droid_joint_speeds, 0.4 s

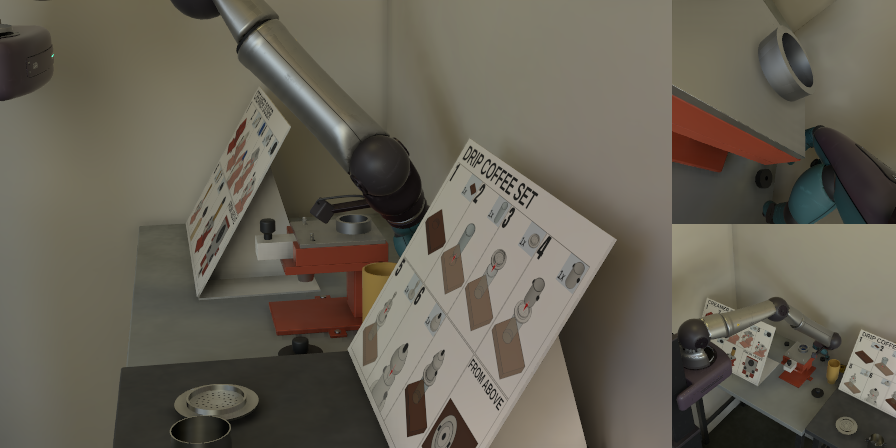R joints 15 95 -24 39 -97 -58 33, 706 -148 18, 33 -9 -94, 27 96 0, 55, tips 15 12 124, 24 82 125, 7 82 126, -10 40 66, -22 39 59. Torso joints 857. Base. Camera 475 -1520 509, 7 96 -28, 100 -7 -1

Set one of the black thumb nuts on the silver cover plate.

[0.00, 0.00, 0.00, 0.00, 0.00, 0.00, 0.00, 0.43, 0.000, 0.000, 0.000, 0.000, 0.000, 0.000, 0.000, 0.000, 0.000, 0.000, 0.000, 0.000, 0.000, 0.000, 0.000, 0.000, 0.000, 0.000, 0.000]
